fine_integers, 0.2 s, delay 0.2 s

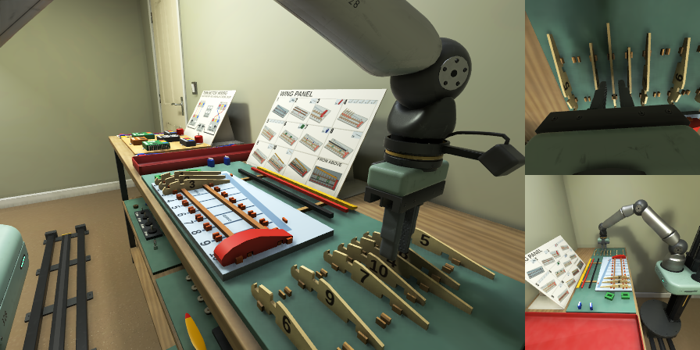R 598 -268 49, 0 0 -100, -100 0 0, 21. Camera 265 -420 250, 54 78 -30, 82 -57 1
59776,-26804,4903,-22182,22219,-17,2102

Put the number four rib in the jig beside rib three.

59693,-26840,3596,-22179,22216,-31,2102
